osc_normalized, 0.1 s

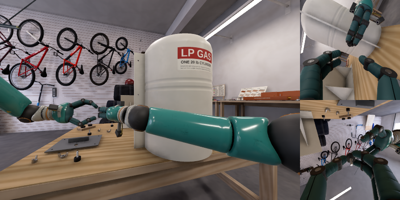R 551 330 797, 49 87 1, -87 49 2, 10, tips 0 -14 144, 12 13 146, -12 13 146. L 545 403 790, 48 -88 0, -31 -17 -94, 40, tips 0 29 145, 12 -28 146, -12 -28 146. Base. Head 16 0. Camera 170 24 845, 96 27 0, 27 -96 0

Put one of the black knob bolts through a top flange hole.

[0.016, 0.031, -0.018, -0.019, -0.016, 0.002, 1.00, 0.000, 0.000, 0.000, 0.000, 0.000, 0.000, 0.000, 0.000, 0.000, 0.000, 0.000, 0.000, 0.000, 0.000, 0.000, 0.36, 0.000, 0.000, 0.000, 0.000, 0.000, 0.000, 0.000, 0.000, 0.000, 0.000, 0.000, 0.000, 0.000, 0.000]
